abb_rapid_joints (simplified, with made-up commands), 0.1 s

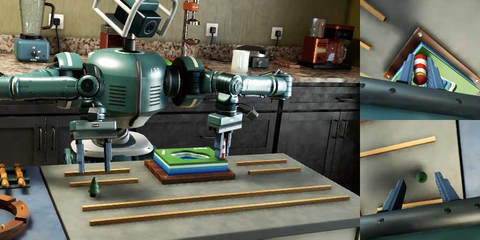R joints 94 54 -85 114 -100 87 58, 481 -217 77, 32 1 -95, 3 -100 0, 56. L joints 97 49 -87 115 -82 96 91, 404 187 74, 0 0 -100, 42 -91 0, 22. Torso joints 265. Base. Camera 1707 -528 537, -89 39 -25, 38 92 8
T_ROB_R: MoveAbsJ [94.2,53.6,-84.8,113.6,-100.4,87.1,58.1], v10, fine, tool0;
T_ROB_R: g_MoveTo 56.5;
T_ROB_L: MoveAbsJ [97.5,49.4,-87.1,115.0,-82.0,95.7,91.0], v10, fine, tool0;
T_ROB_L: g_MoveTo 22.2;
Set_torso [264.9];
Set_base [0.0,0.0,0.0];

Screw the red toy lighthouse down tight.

T_ROB_R: MoveAbsJ [94.1,53.7,-84.8,113.6,-100.4,87.0,58.1], v10, fine, tool0;
T_ROB_L: MoveAbsJ [97.4,49.5,-87.1,115.0,-82.1,95.6,64.0], v10, fine, tool0;
T_ROB_L: g_MoveTo 16.4;
